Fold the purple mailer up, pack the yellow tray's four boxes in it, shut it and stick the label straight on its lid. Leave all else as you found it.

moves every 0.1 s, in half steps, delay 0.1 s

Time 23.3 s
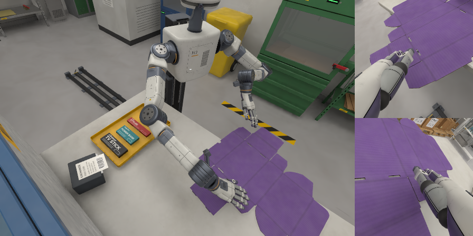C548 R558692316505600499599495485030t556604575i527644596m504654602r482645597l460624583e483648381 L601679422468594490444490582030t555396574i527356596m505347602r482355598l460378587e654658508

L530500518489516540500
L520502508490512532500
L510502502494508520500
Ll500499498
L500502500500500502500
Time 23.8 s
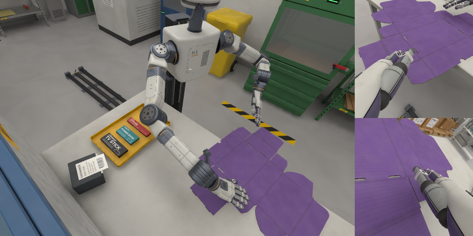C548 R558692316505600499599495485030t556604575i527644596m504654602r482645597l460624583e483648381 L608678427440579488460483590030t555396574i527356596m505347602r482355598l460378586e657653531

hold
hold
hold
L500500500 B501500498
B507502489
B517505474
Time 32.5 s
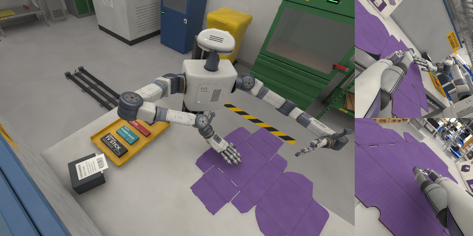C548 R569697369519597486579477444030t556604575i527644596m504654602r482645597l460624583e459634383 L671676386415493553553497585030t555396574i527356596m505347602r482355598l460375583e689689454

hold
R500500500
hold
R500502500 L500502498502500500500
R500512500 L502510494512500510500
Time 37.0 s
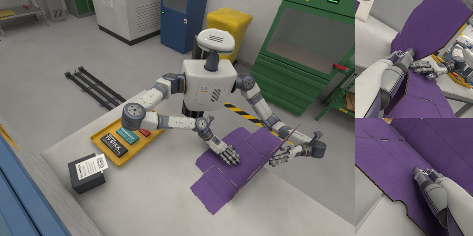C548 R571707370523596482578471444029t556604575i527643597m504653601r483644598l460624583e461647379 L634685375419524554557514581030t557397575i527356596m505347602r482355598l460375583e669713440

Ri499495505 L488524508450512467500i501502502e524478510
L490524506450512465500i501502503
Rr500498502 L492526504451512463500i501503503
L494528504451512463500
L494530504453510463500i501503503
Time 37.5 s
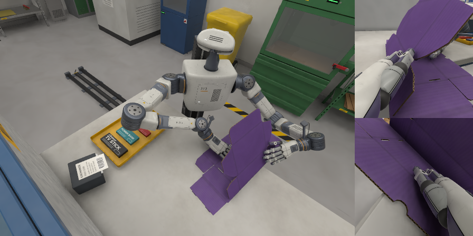C548 R571707370523596482578471444029t556604575i527642597m504653602r482644598l460624583e461647379 L632693377441573536573528563030t556397575i528356596m505347602r482355598l460375583e674708442

L494532504457508463500i500503504
L494534504464506468500i500503504
Rm502488512r501498502 L492538506474504474500t501500500
Ri500496505 L492532504488504482500
Lt501501503i502509511
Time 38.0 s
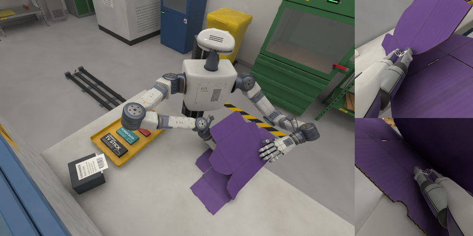C548 R571707371523596482578471444029t556604575i526642598m504653602r482644598l460624583e461647379 L633699377461592507580530552032t554394572i525351589m503344598r482355598l460375583e676709448

Ri500496505r501498502 Lt502502503i503510513
Ri500497504m502488513r501498502 L492526502506506488500i504511513m502504505
Lt502503503i504512515
Ri500497503r501498503 Lt503503504i505513515m503505506
Ri500498503r501497504 Lt502503504i505514515m503505507
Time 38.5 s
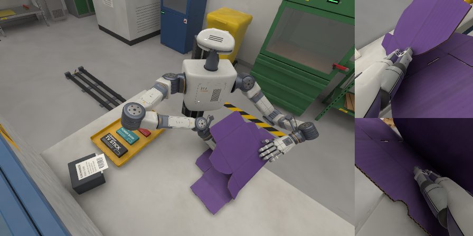C548 R571707371524595482577470444030t556604575i527643598m504654601r483645597l460624583e461647379 L632699377461592506580531551032t555395572i525351590m503344599r482355598l460375583e675710449

Rm502488512r501498503 L492524502t501503505i505515516m503506507
Li505515516m503506507
Rr500498502 Li505514515m503506507
Ri500497503m502488512r500498502 Li505515515m503505506
Li505515516m503506506
Rm502488511 Lt501502503i506516516m503506506
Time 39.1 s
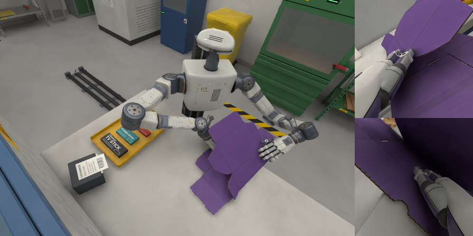C548 R571707371524595482577470444030t556604575i527643597m504654601r483645597l460624583e461647379 L632699377461592505580531552032t556396575i526353592m504345601r482355598l460375583e675710450

Rm502489511 Li506516516
Rm502488511 Li506518517m503506506
Rm502486513 Li505518518
Li505519518
Li505520518
Li506520518m503506506
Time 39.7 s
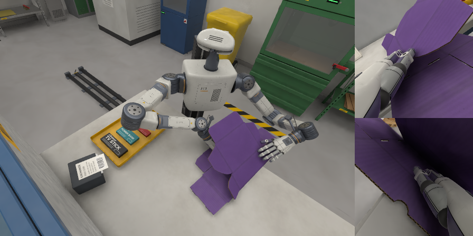C548 R571707371524596482578470444030t556604575i527643597m505654601r483645597l460624583e461647379 L632699377461592505580531552032t557397575i526354593m504347602r482355598l460375583e675710450

Rr500497503 Lt500501502i506521519
Ri500497503m501486513 Lm503506506
Li505522519m503506507
Li505522520
Ri500497502m501486514 Lt500501501i505523520
Rm501485514r499498502 Lm502505506
Rm501486514 Lt498500501i505524520m502505505
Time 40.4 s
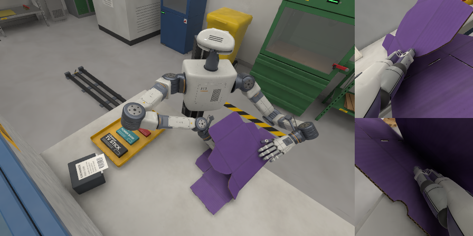C548 R571707371524596482578470444030t556604575i527643597m504654601r483644598l460624583e461647379 L632699377460592505579532552031t557397575i527354594m505347603r482355598l460375583e675710450

Ri500499502 Lt498500501m502504504
Ri500499501r500498503 Li505525521
Ri500499502m502485514 Li505525521m501504505
Ri499496504r500498503 Li505526521
Li504526521m501504504
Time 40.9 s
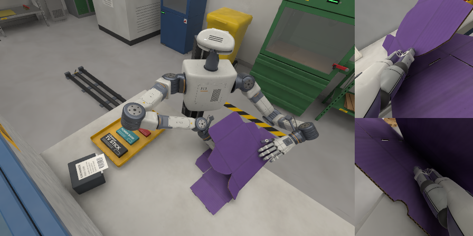C548 R571707371523596482578471444030t556604575i527643596m504654601r482645598l460624583e461647379 L632699376460591505579532552031t557397574i527355595m505347603r482355598l460375583e675710449

Ri499497504r499499501 Li504527522m501503503
Ri500496504
Ri500497504 Lt497500501i504528522m501504503
Ri500498502r500499501
Lt499500501
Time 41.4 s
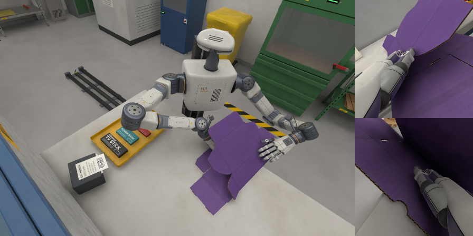C548 R571707371524596482578470444029t556604575i527642598m504653602r482645598l460624583e461647379 L632699376460591505579532552031t557397574i527355595m505347603r482355598l460375583e675710449

Lt501500501i504529522
Lt500500501m500503503
Rm501485514 Lt497499501
Lt496499501m500502503
Lt496499501
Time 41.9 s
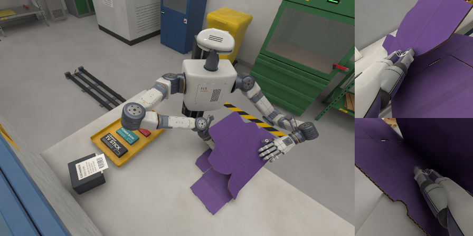C548 R571707371524596482578471444030t556604575i527643597m504654602r482645598l460624583e461647379 L632699376460591505579532552030t557397574i527355595m505348603r482355598l460375583e675710449

Ri500498502 Li505528522
Lt496500502m501503503
Lm501502503
Ri500498503
hold
Rm502484514r500498501 Lt496500502i506528522m501502502
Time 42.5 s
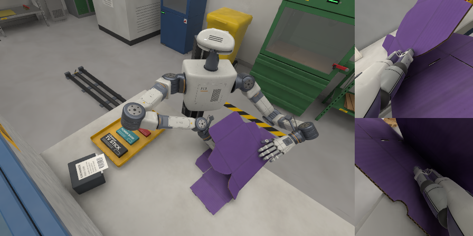C548 R571707371523596482578471444030t556604575i527643597m504654602r482645598l460624583e461647379 L632699376460592505579532552030t555396574i526355595m504347603r482355598l460375583e675710449

Ri500498502
Ri500499501
Rr500499501 Lt495499501m501502501
Rr500500501
Rr500500501
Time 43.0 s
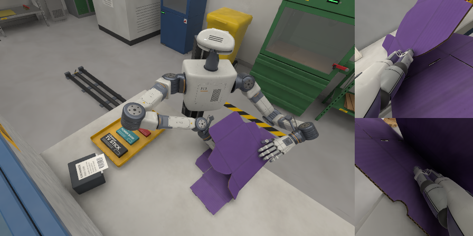C548 R571707371524596482578471444030t556604575i527643597m504653601r482644597l460624583e461647379 L632699376460591505579532552030t554396575i527355595m504347603r482355598l460375583e675710449

Rm501484515r500499501
Rr500498502 Lt495499501
hold
Rr500498503
Lt496499501m501501502
Rr500498502
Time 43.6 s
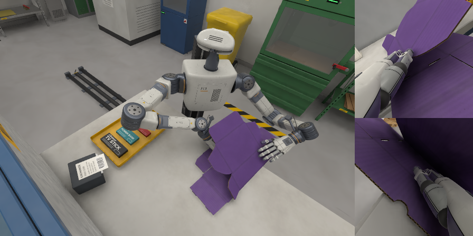C548 R571707371523596482578471444030t556604575i527643597m504654601r482645597l460624583e461647379 L632699376460592505579532552029t553396574i527355595m504348602r482355598l460375583e675710449

Rm501483516 Lm501502503
Lt498500501
Lt499500501
Rr500498503 Lm502501502
Li506528522
Rr501498502 Lt499500500m501501501
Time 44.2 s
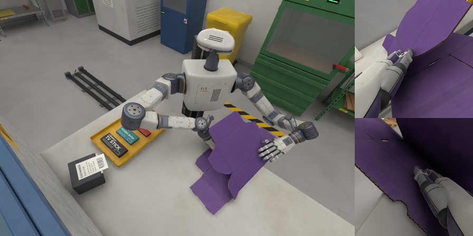C548 R571707371523596482578471444030t556604575i527643597m504654602r482645597l460624583e461647379 L632699376460592504579532552029t554395574i527355595m504347603r482355598l460375583e675710449

Lm501505505
Lt499501500m501501501
Lt498500501
Rr500498503 Li506528522m501500499
hold
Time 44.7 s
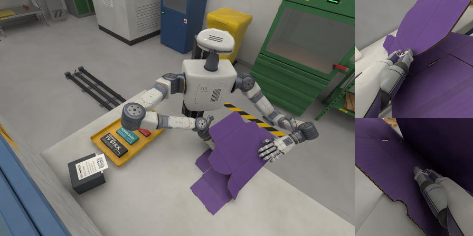C548 R571707371523596482578471444030t556604575i527643597m504654602r483644598l460624583e461647379 L632699376460591505579532552029t554396574i527355595m505347603r482355598l460375583e675710449

Rr500498502 Lm500500499
Lt497500502m500500499
Rr500499501 Lt496500502m500500498
Lt495500502m500500498
Lm500500497
Lt496500502m500499496
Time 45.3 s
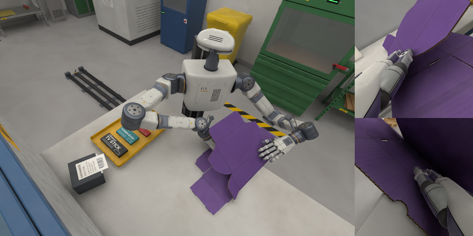C548 R571707371523596482578471444030t556604575i527643597m504654602r482645598l460624583e461647379 L632699376460592505579532552029t553395574i527355595m505347603r482355598l460375583e675710449

Lt498500501m500502499
Ri500499501m501482516 L496520504516510492500m500499498
L498506500528510502500m500501502
L500494498538508513500m500501503
L504488500548502525500t498499500i505526519
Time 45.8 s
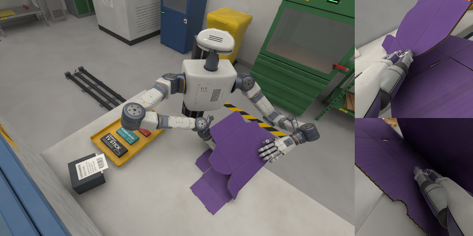C548 R571707371523596482578471444030t556604575i527643597m504654602r482645598l460624583e461647379 L632698376456589512579531553029t553396575i528358598m505347600r482355598l460375583e675709447

Ri499499501 L506484500554498531500i503521514m500500501
L504480498554496533500t502500499i503516509m500498499
L506478494554494535500t504501499i502507504
Rm501483515 L508478492554492535500i498501501
L510480490548492531500i496495498
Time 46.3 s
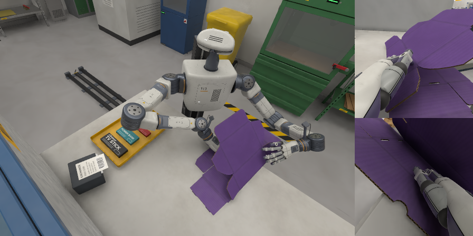C548 R571707371524596482578470445030t556604575i527643597m505653602r483644598l460624583e461647379 L632691377432559543567527569017t553396574i534381615m505346602r482355598l460375583e674709442

Rr499500500 L510486490540492525500t501500500i495492496
L508490490532494520500i497495497
L508492492526496516500t501500500i498495497
L506494492522498514500i499495496
L506496492520498512500i497491493
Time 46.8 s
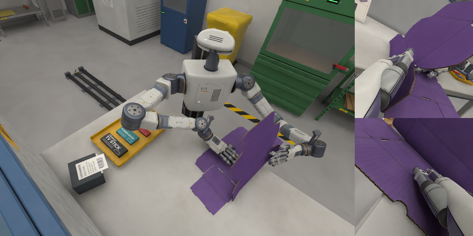C548 R571707371524596482578471445030t556604575i527643597m505653602r482645598l460624583e461647379 L633685376420526553558515580022t555396574i529373612m505346602r482355598l460375583e673710442

L508496492518498512500i497490492
Rm500483515 L508496492518498512500i498491492
L508496490520500512500i500492492
L508498490520500512500
L510498488520500512500
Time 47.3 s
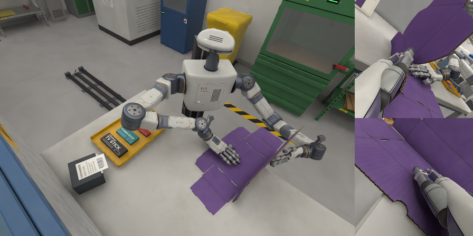C548 R571707371524596482578471445030t556604575i526643597m504653602r482645598l460624583e461647379 L635683374417507555556506583029t556396574i526359600m505346602r482355598l460375583e672711442

L510500488520500512500
Ri501500500r501500500 L524500492520500512500
L544504497518500510500
L564504519512500506500
L577504547
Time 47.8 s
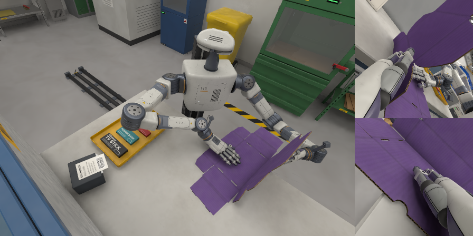C548 R571707370524596482578471445030t556604575i527643597m505653602r482645597l460624583e461647379 L641682373417488555555497583030t556396574i527357597m505346602r482355598l460375583e672710442

Rm500483515 L585502565
Ri500500501 L585502567
L575502559
Ri499499501 L559502547
Ri499497503r500499501 L538502529
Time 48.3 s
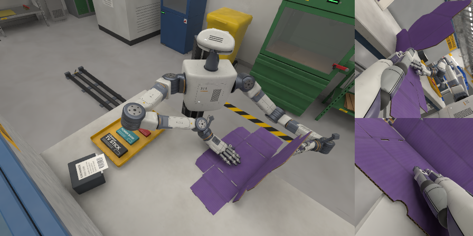C548 R571707371524596482578471444030t556604575i527644596m504653602r483645597l460624583e461647379 L662682388417487554555496584030t556396574i527357597m505346602r482355598l460375583e680706453

Ri499498502
Ri500499500
hold
hold
Ri500499502
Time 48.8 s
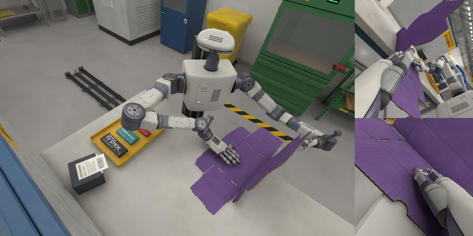C548 R571707370524596482578471445030t556604575i527643596m505653602r483645597l460624583e461647379 L666682392417487554555496583030t556396574i527357597m505346602r482355598l460375583e681705455

Rm500484516
hold
Ri500499501r499500501
Rm500485514
Rm500484515
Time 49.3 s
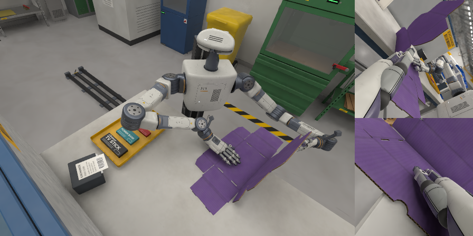C548 R571707371524596482578470445030t556604575i527644597m504654602r482645597l460624583e461647379 L666682392417487555555496583030t556396574i527357597m505346602r482355598l460375583e681705455

Rr500498502
R498514500m500485514r501497503 L504500500
R498502500r501498502 L510484514498498500500
R498488500m500485514r500500499 L516466532494498500500
R494476498508498508500m500485513r500501498 L519448550488496498500
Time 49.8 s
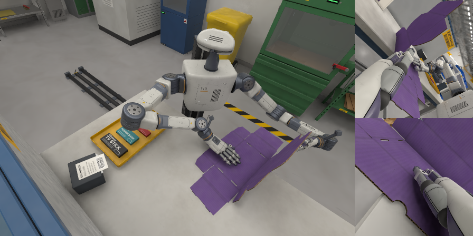C548 R571706370523596483578471444029t556604575i527643597m505653603r483644599l460624583e461646380 L667680393417487554555497583030t556396574i527357597m505346602r482355598l460375583e681704457

R488470492506496508500i500501499m499485512e494446514 L513438558482494498500
R478470482504494508500 L479440556472492496500
R472470474502492506500 L443456545462490497500
R464472466502490506500m500502499 L416476527458488495500e468542530
R455476463502488506500m500511492 L404492511460488495500
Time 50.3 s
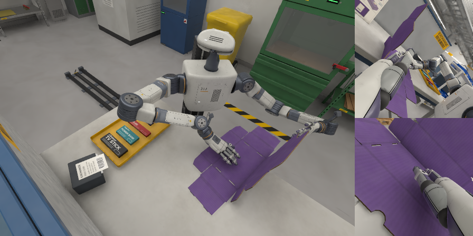C548 R567699367519597486582477447021t556604575i527644597m504636617r482645597l460624583e457635384 L664667406413501550550514586030t556396574i527357597m505346602r482355598l460375583e682705468

R453480461500486506500m500513490 L402502499462488497500
R453482459500486506500m500510491 L404510491466490498500
R453482457500486506500m500506494 L406518479472492496500
R453482459500486504500m500504495 L410524467478492496500
R457484463500488504500m500503496 L417530459484494498500
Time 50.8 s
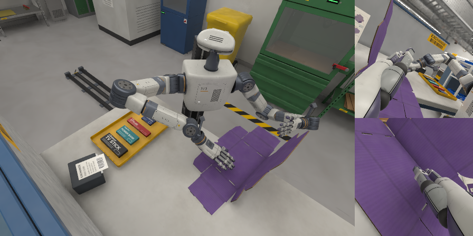C548 R555693357515598489589481458028t556604575i527644597m504650606r483645597l460624583e450625393 L638668405410519538543539581030t556396574i527357597m505346602r482355598l460375583e671718468

R464486466500490504500 L425534455488496500500
R470490474500490504500 L441530461492496500500
R478492480500492504500 L460522473494496500500
R488496490 L478510486
R496498496
